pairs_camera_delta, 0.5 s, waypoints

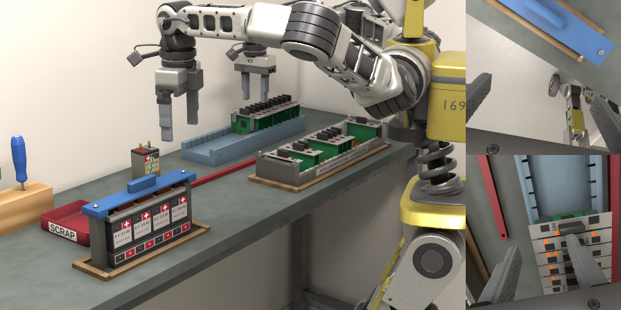R 63 -164 2182, 1 95 32, -80 -18 57, 50. L -102 -55 1501, 1 95 32, 35 -30 89, 110. Base. Camera 687, -1 -95 -32

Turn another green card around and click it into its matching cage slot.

R: position x=-31 y=-8 z=+20 rotation rx=+0.0 ry=+2.5 rz=+1.2
